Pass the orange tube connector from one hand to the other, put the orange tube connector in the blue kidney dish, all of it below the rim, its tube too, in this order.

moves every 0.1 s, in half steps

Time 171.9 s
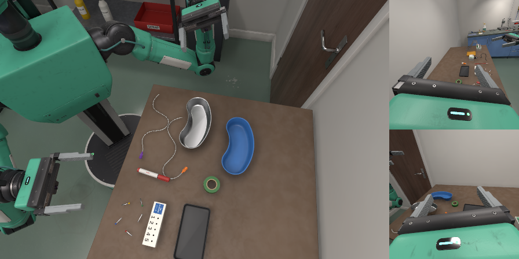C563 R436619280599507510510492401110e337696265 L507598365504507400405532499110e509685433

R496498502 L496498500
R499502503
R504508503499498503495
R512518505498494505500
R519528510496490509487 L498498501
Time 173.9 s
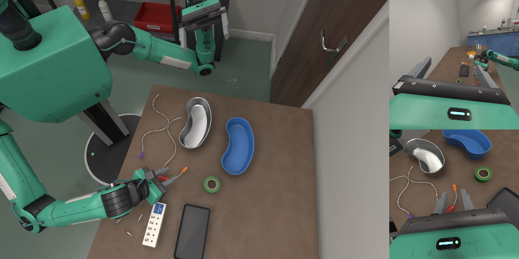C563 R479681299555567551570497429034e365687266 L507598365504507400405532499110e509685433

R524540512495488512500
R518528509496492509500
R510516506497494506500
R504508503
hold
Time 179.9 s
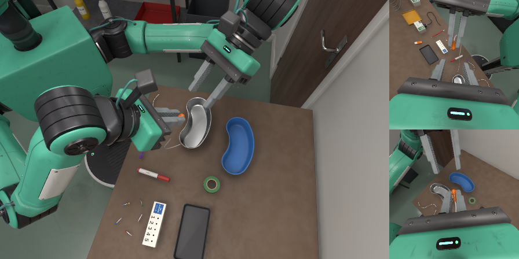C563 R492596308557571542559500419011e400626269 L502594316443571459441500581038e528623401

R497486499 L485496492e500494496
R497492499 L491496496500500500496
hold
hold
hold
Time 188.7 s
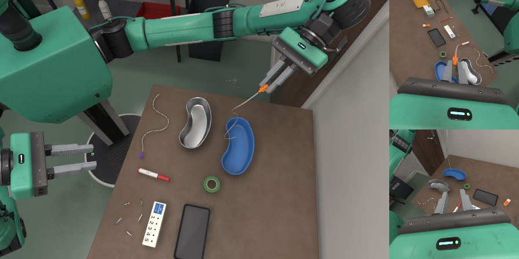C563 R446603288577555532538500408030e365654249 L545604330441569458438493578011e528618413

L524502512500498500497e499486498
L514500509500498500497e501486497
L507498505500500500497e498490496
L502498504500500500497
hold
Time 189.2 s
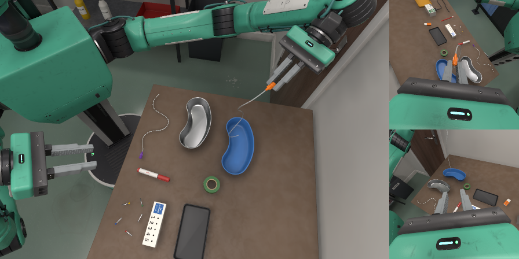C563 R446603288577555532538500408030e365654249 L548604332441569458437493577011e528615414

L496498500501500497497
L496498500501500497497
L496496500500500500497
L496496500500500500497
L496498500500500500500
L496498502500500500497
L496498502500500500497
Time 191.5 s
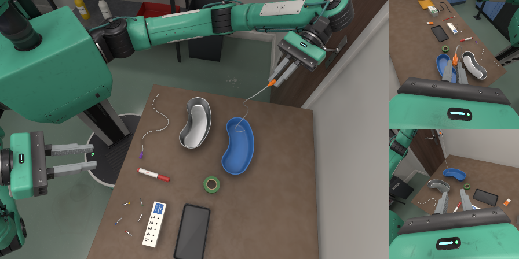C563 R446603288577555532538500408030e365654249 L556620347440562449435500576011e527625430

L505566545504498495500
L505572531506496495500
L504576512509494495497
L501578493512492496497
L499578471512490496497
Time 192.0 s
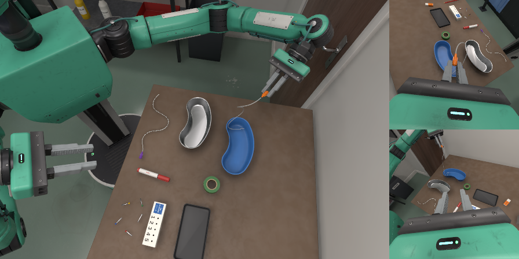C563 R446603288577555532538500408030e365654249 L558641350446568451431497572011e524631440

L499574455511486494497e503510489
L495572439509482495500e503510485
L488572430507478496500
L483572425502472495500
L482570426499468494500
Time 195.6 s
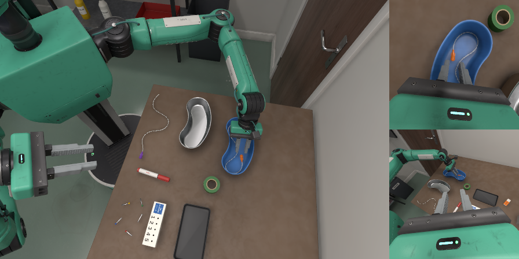C563 R446603288577555532538500408030e365654249 L545695324496589455401501511024e524639439

L499440512497500499500
L499432519496500500500
L500426530489500501500
L501422540481500503500
L501422549477500503500
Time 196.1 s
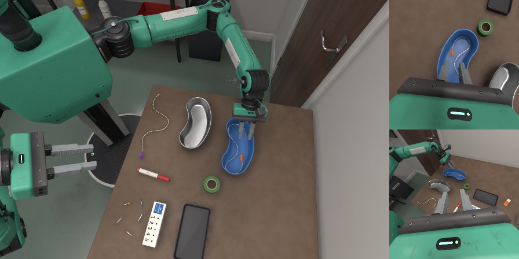C563 R446603288577555532539500408030e365654249 L546676331495584446401501510024e522634448

L501420554475498504500
L502428551475498504500
L503438544477500503500
L501456531483500502500
L499472519491500500500
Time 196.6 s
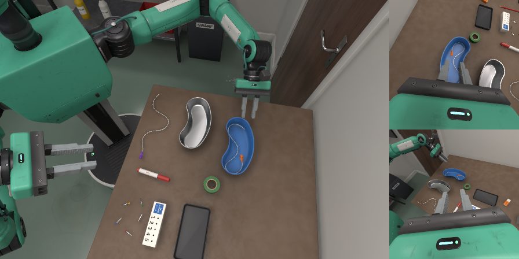C563 R446603288577555532538500408030e365654249 L547660343494572431400500509024e513629466

L499486507496500500500
L498494501
hold
hold
hold
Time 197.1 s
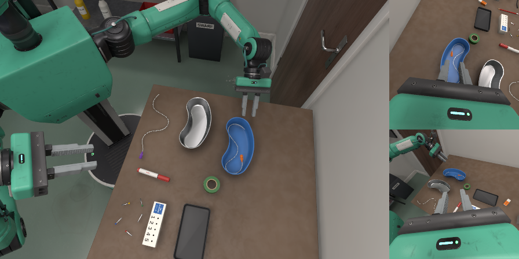C563 R446603288577555532538500408030e365654249 L547659343494571430400500509024e512629467

hold
hold
hold
hold
hold
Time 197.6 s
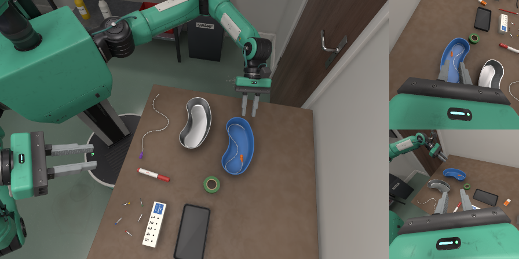C563 R446603288577555532539500408030e365654249 L547659343494571430400500509024e512629467

done
